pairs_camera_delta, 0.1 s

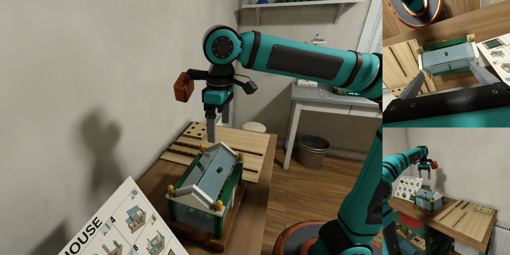R 79 1 613, 5 88 47, -42 44 -79, 110. Camera 620, -4 -88 -47

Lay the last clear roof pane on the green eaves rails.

done
